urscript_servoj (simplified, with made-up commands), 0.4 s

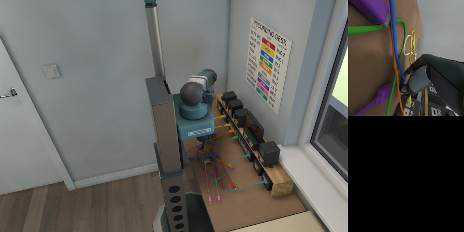R joints -60 99 115 -95 -65, 258 290 15, 76 22 -62, -27 96 0, 14, tips 15 25 124, 15 66 126, 6 43 74. Torso joints 804. Base. Camera -180 -1004 1219, 11 79 -60, 97 -21 -9
servoj([-1.0405, 1.7346, 2.0033, -1.6517, -1.1323])
rq_move(217)
set_thumb([0.015, 0.025, 0.124])
set_index([0.015, 0.066, 0.126])
set_middle([0.006, 0.043, 0.074])
set_torso([0.804])
set_base([0.000, 0.000, 0.0000])

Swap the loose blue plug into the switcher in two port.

rq_move(239)
set_thumb([0.015, 0.029, 0.124])
set_index([0.015, 0.058, 0.126])
set_base([0.000, 0.000, -0.0005])
